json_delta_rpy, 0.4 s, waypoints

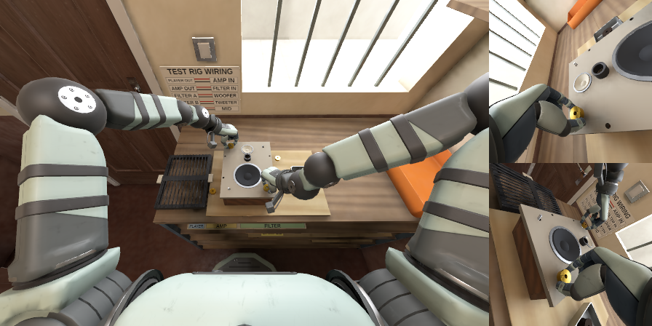R 381 -79 125, 0 1 -100, 88 47 0, 11, tips 13 23 104, 13 55 105, 5 38 53, -8 35 48. L 575 58 125, 0 1 -100, -52 86 1, 11, tips 14 -23 104, 13 -55 105, 6 -38 53, -8 -35 47. Base. Head 0 55. Camera 127 0 637, 57 0 -82, 0 -100 0

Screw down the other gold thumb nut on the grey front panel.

{"right": {"position": {"x": -0.1, "y": 1.4, "z": 0.7}, "rotation": {"roll": 0.0, "pitch": 0.7, "yaw": -35.7}, "grip": 0.00, "thumb": {"thumb_x": 0.0, "thumb_y": 3.5, "thumb_z": -1.0}, "index": {"index_x": 0.4, "index_y": -5.5, "index_z": -1.5}, "middle": {"middle_x": 0.0, "middle_y": 0.0, "middle_z": 1.5}, "ring": {"ring_x": 0.0, "ring_y": 1.0, "ring_z": -0.1}}, "left": {"position": {"x": -0.9, "y": 1.2, "z": 0.0}, "rotation": {"roll": -0.3, "pitch": 0.1, "yaw": -35.2}, "grip": 0.00, "thumb": {"thumb_x": -1.1, "thumb_y": -13.3, "thumb_z": -4.0}, "index": {"index_x": 1.4, "index_y": 14.5, "index_z": -4.8}, "middle": {"middle_x": 0.0, "middle_y": -0.1, "middle_z": -0.2}, "ring": {"ring_x": 0.0, "ring_y": -0.6, "ring_z": -0.7}}}
